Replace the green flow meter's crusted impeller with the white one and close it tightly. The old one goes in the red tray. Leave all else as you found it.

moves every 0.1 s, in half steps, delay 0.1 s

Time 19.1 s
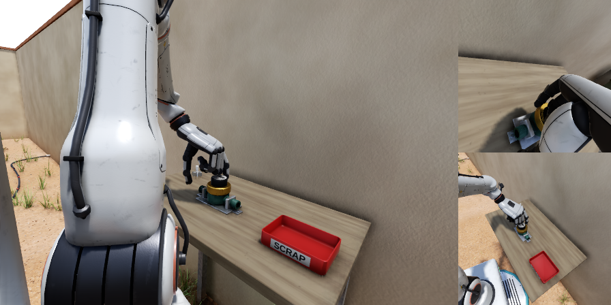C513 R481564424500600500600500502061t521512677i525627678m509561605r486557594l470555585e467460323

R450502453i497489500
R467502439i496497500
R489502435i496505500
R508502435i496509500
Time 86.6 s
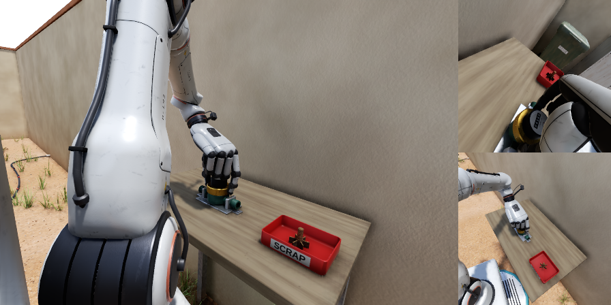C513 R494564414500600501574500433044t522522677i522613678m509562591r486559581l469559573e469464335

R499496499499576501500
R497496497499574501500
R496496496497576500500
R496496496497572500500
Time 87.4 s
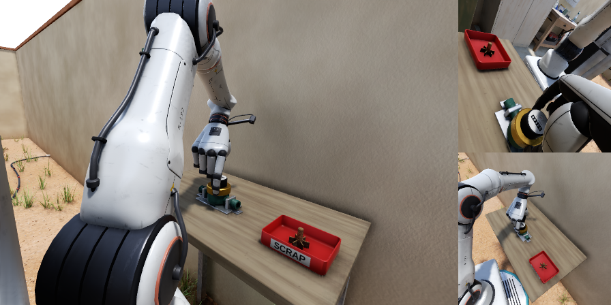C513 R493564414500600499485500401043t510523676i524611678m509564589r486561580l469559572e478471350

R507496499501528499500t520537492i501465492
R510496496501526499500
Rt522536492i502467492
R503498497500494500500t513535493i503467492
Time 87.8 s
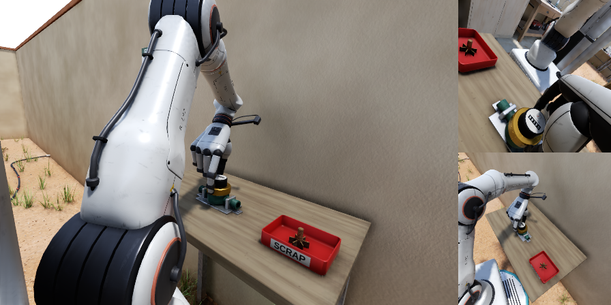C513 R492564414499600499467499406041t510525676i522609678m509564589r486561580l469559572e480472350

hold
hold
hold
hold
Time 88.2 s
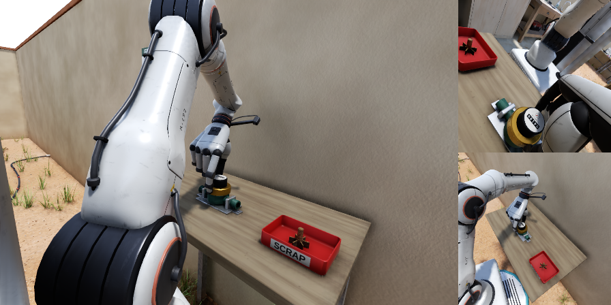C513 R492564414499600499470499405040t512525676i520608678m509564589r486561580l469559572e479472350

Rt507523496i503479496
R507496496t502505500i501495500
Rt500499500i500501500
R507496496t501499500i500501500
Rt501499500i500501500
R506496497501498499500t501498500i500502500
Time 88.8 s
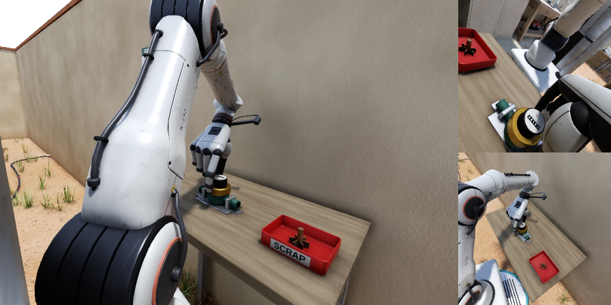C513 R492563414499600499469499405044t510522676i520610678m509564589r486561580l469559572e479472350

R503488497501490499500t504493500i500506500m500499504r500499502l500499502
R501478499500482500500t509488501i501512500m500499508r500499505l501496504
R499468499500474500500t509486501i502515500m500499508r500498505l500499506
R499464499500468500500t506492500i501508500m500500509r500498509l501499504
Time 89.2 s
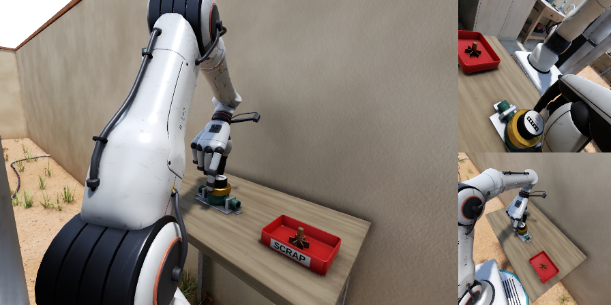C513 R493561414500600499475499403053t515516676i520617678m509563593r486560582l469558574e479471350

R500458497500464500500m500499508r500499506l500501505
R500458497499464499500m500499507r500501505l501498506
R496460496501464496500t501501500i500499500r500500503
R491466492504466493500l501499504
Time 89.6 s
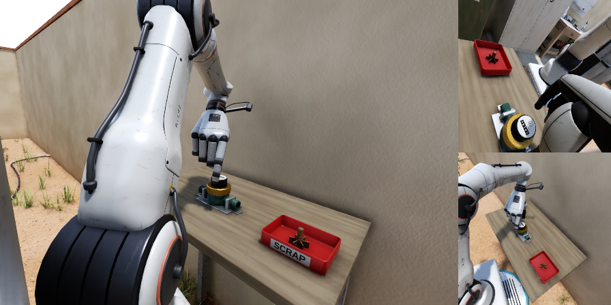C513 R493552414500600500501500400065t520508676i521625678m509562604r486559590l469557581e476469346

R487472484508466489500r500499502
R486476480508468486500r500499502
R484478479510470484500
R484478479513470484500
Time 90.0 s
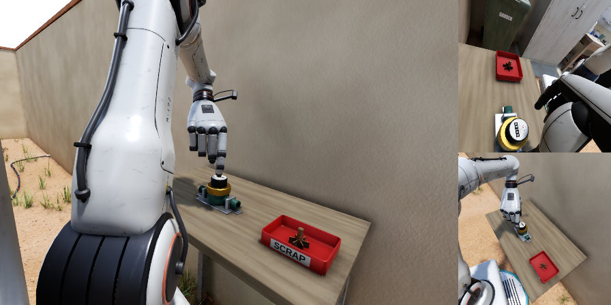C513 R491546412507600506527504404064t521508676i521625678m509562605r486558593l470556585e471464337

R484480479513470484500
R484478479511468483500
R484480479510468484500
R484480479511470486500
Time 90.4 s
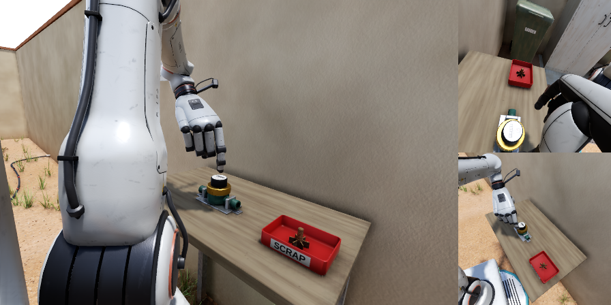C513 R488541408516597518550508414064t521508676i521625678m509562605r486557594l470556585e468460322

R486480477511470486500
R486480477511470486500
R486480477511470486500
R487480479511470486500
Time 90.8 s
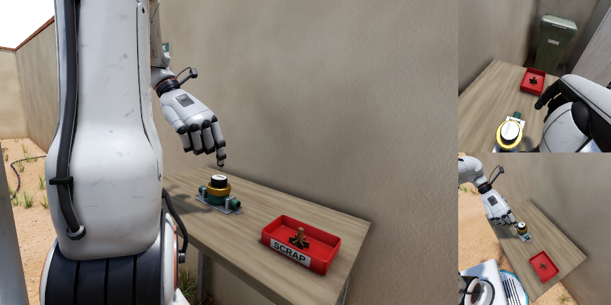C513 R484537404521593532570508429064t521508676i521625678m509562605r486557594l470556585e470458306

R487480479511470486500
R487482479511470486500
R489484480511472486500
R490484484508476489500
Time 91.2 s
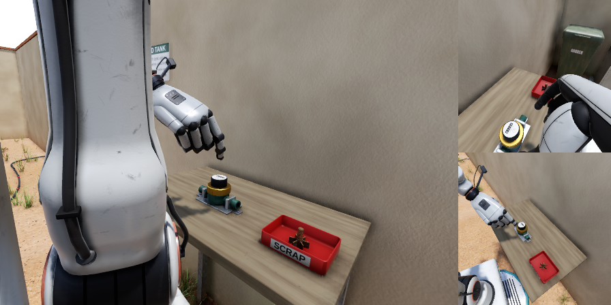C513 R481532401522586545586505449064t521508676i521625678m509562605r486557594l470556585e476459292

R494488489507482490500
R496492490506486494500
R497496494503492497500
hold
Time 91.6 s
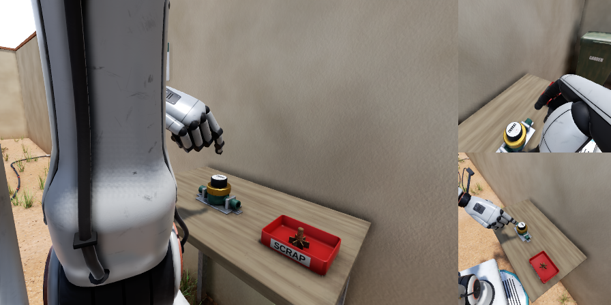C513 R479530398521582554593501463064t521508676i521625678m509562605r486557594l470556585e482462283

hold
hold
hold
hold
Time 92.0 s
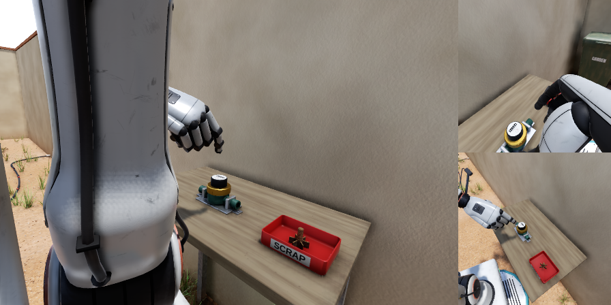C513 R479529398521582554593501464064t521508676i521625678m509562605r486557594l470556585e482462283

hold
hold
hold
hold
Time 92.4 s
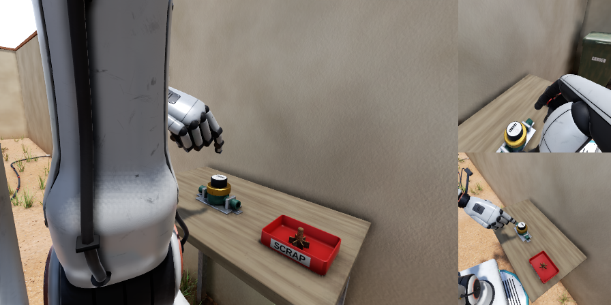C513 R479529398521582554593501464064t521508676i521625678m509562605r486557594l470556585e482462283

hold
hold
hold
hold
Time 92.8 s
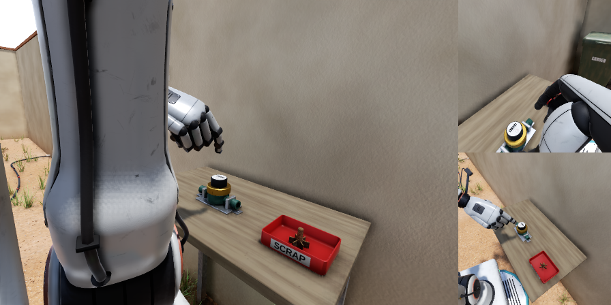C513 R479529398521582554593501464064t521508676i521625678m509562605r486557594l470556585e482462283

done
